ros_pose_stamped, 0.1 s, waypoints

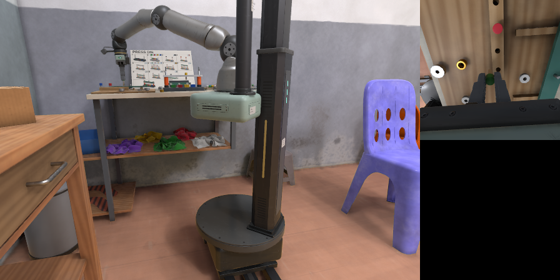R 744 -7 878, 0 0 -100, 72 -70 0, 14. Base. Camera -402 906 876, 51 -82 -26, -85 -52 -1
pose: {position: {x: 0.7442, y: -0.0067, z: 0.8783}, orientation: {x: 0.922, y: 0.388, z: 0.000, w: 0.001}}
gripper: {position: 0.0139}
base: {forward: 0.0000, left: 0.0000, turn_left: 0.000}

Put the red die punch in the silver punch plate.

pose: {position: {x: 0.7299, y: -0.0179, z: 0.8812}, orientation: {x: 0.923, y: 0.384, z: -0.003, w: 0.001}}
gripper: {position: 0.0000}
base: {forward: 0.0000, left: 0.0000, turn_left: 0.001}
